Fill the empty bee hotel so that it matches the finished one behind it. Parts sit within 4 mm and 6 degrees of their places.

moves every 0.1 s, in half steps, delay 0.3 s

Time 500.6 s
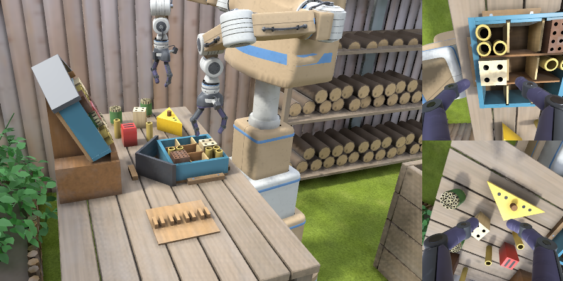C525 R454626658500600500571500429042t500471646i500529646e455532705 L505641571500600500406500466068t500542646i500458646e522544528

hold
B499499506
B498497516
B497495528
B496494539
B495492550
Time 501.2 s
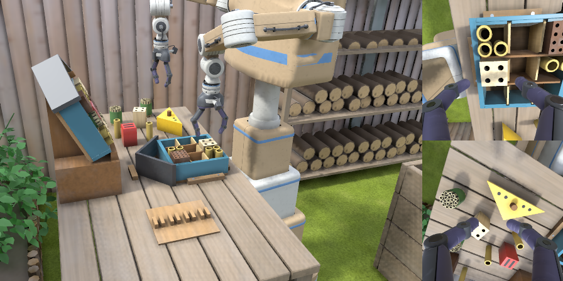C525 R454626656500600500572500431042t500471646i500529646e454532703 L506641570500600501407500464068t500542646i500458646e524545528

B494490559
B493488567
B493487573
B493486578
B492486581
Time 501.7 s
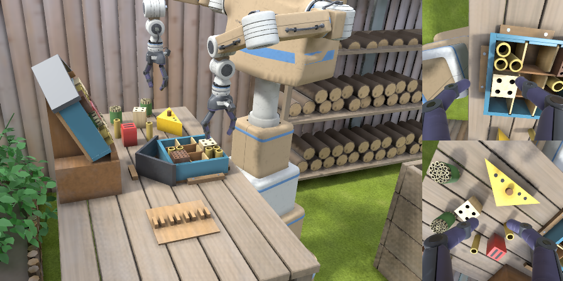C525 R449626641500600500584501445042t500471646i500529646e440532687 L516641566500600501415500447068t500542646i500458646e541545528

B492486583
B492487580
B492487578
B493487574
B494488568
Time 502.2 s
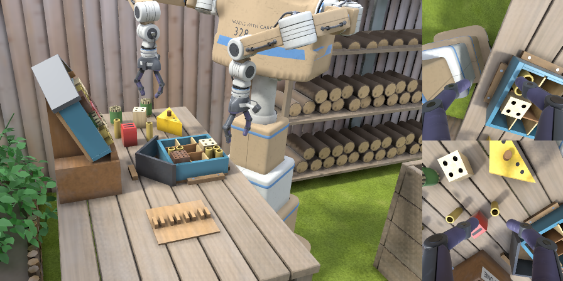C525 R447626616500600500596500471042t500471646i500529646e426532658 L532641564500600501434500425068t500542646i500458646e568545534

B494489563
B494491554
B495493542
B497495532
B498497521
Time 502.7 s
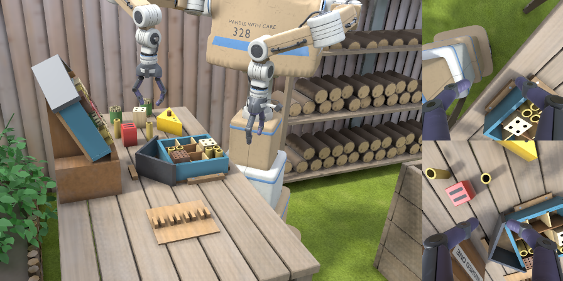C525 R451626596500600500600500495042t500471646i500529646e420532631 L546641565500600501453500412068t500542646i500458646e588545545

hold
hold
hold
R476502508500504500500t500494500i500506500 L511468500 B500500500
R447508517500508500500 L525438496
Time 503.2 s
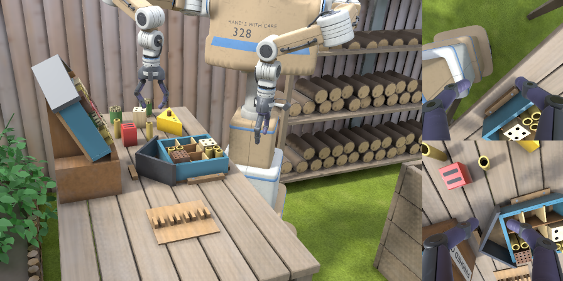C525 R453626590499600500600501502042t500471646i500529646e420532624 L550641566500600500459500409068t500542646i500458646e593545549

R421514525500512500500 L551430486
R406518531499514502500 L580440477
R399518532499516502500 L599460471
R398518532499516502500 L609476468
R398518532500516500500 L611490467
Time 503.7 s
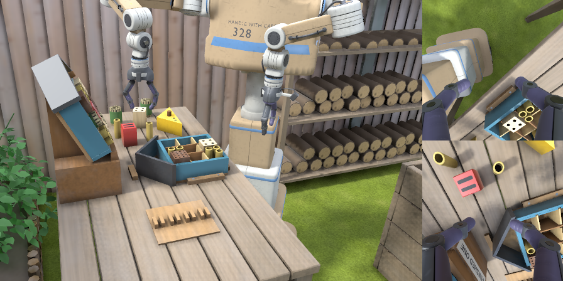C525 R438629595500600500600500494053t500465646i500534646e415536636 L559629563499600500459500409068t500542646i500458646e604536546

R398518532499516502500 L611496467e612490506
R396518531499516502500 L611498467
R400518530499516502500 L608498470
R398518530499516502500 L611500469
R396518531501516504500 L609498467
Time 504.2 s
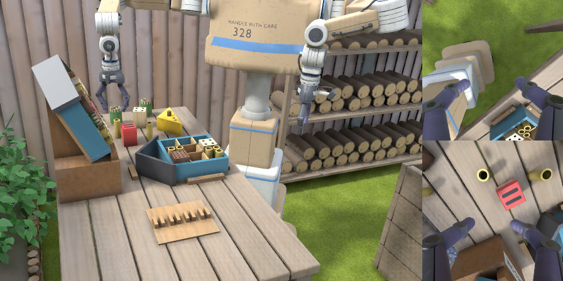C525 R410635603501600500598499480053t500465646i500535646e413541650 L587626555499600500459500409068t500542646i500458646e635532546

R398518530501516504500 L597498473
R399520528499516502500 L575498480
R403524527499516502500 L542500489
R411528524499514502500 L516500497
R430534518499510502500e520560424
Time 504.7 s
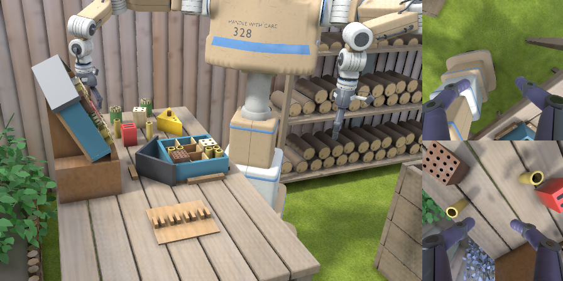C525 R384640611501600500594500466053t500465646i500535646e413544648 L612626547499600501459500409068t500542646i500458646e660534556

R451536512499508502500e527572429
R478524507e520550454
Re510520482
R502496501
hold
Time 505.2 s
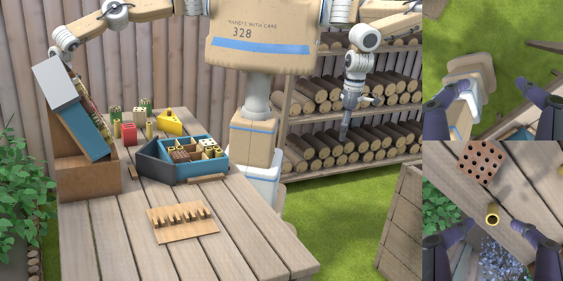C525 R367649615501600500591499458053t500465646i500535646e417557632 L614626546500600501459500409068t500542646i500458646e661534557

hold
hold
L502498501
R506496500
R508496501
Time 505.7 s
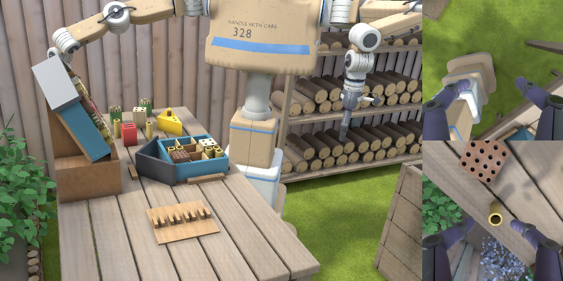C525 R367649615500600500591500458053t500465646i500535646e418557632 L614626547500600501459500409068t500542646i500458646e661534557

R508494501
hold
hold
R506500502t500501500i500499500
R506520500499498502500t500512500i500489500
R507538498
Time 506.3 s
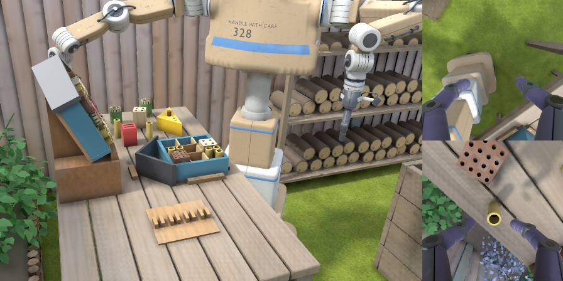C525 R367649615500600500591500458053t500465646i500535646e417556632 L614626546500600501459500409068t500542646i500458646e661534556

R505528498t500512500i500489500
R503508499t500511500i500489500
Rt500505500i500489500
Rt500505500i500496500
Rt500504498i500496498
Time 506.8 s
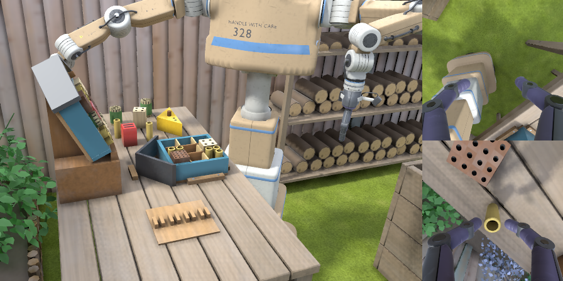C525 R368655614500600500591500458028t500478646i500523646e419561631 L614626546500600501459500409068t500542646i500458646e661534556

R505490504t500508497i500491496
R508464503t500511496i500484494
R513432498t500510496
R531408492t500511496i500484494
R550404484
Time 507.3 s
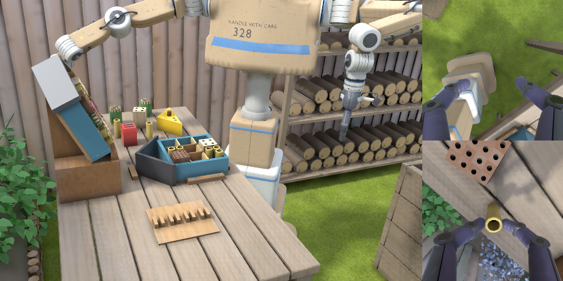C525 R368654614499600500591501458021t500482646i500520646e418559632 L614626546500600501459500409068t500542646i500458646e661534556

R571420474501500498500
R587438463
R599462459 L502498501
R605482456
R606494457501500498500
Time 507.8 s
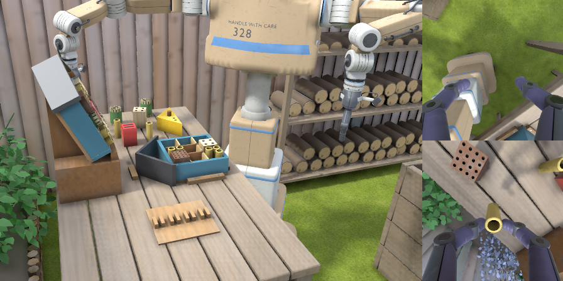C525 R379633609499600500591501458020t500483646i500519646e413544648 L614626547500600501459500409068t500542646i500458646e661534556

R607498455e501494473
R610498454e505490462
R609498456e507486450 Le498502499
R606500457e510490442 Le496494499
R606498457
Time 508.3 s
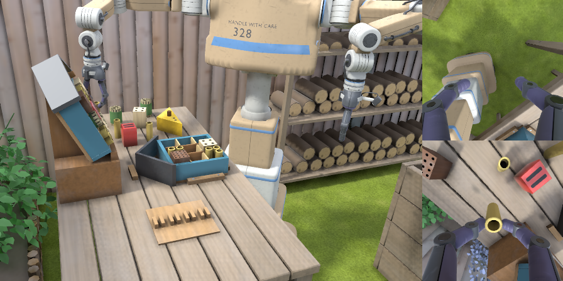C525 R405630597498600500591501459020t500483646i500519646e413542646 L614626546500600501459500409068t500542646i500458646e661534556

R606498457
R605498456e528486421
R605498454e534484415
R605498456e543492413
R604500458
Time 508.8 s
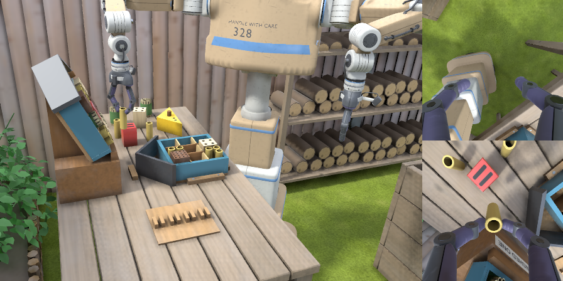C525 R432630585499600500591501458020t500483646i500519646e417540629 L614626546500600501459500409068t500542646i500458646e661533556

R602498458e557494416
R602496458e565486417
R602496458e570492423
R603496456e575498427
R603498456
